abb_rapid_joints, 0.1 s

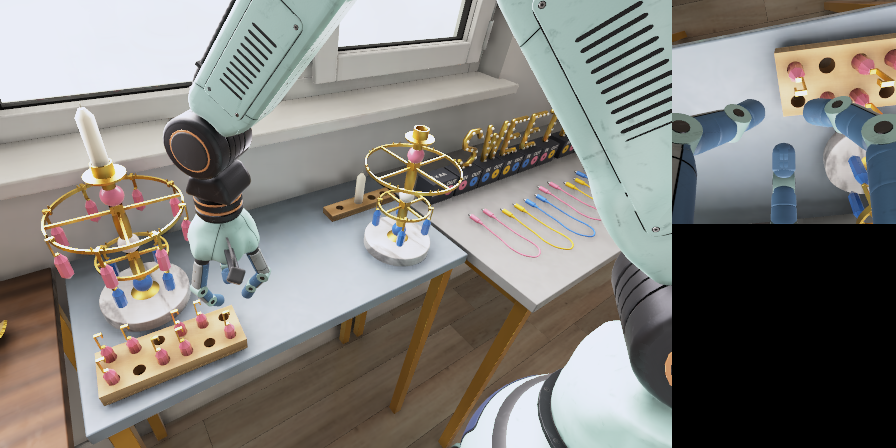R joints -32 30 107 -8 36 -12, 390 254 121, 0 0 -100, 65 76 0, 32, tips 0 -24 147, 21 12 147, -21 12 146. Torso joints 270. Base. Camera -16 363 574, 63 -46 -62, -54 -84 7
MoveAbsJ [-31.9,29.9,107.5,-7.6,35.7,-11.9], vmax, fine, tool0;
g_MoveTo 32.2;
Set_thumb [0.0,-24.1,147.0];
Set_index [21.2,12.0,147.1];
Set_middle [-20.8,11.8,146.2];
Set_torso [270.0];
Set_base [0.0,0.0,0.0];

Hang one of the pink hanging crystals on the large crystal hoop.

MoveAbsJ [-33.0,31.4,106.8,-8.0,35.0,-15.9], vmax, fine, tool0;
g_MoveTo 32.1;
Set_thumb [0.0,-23.4,146.9];
Set_index [21.8,11.7,147.0];
Set_middle [-20.8,11.9,146.3];
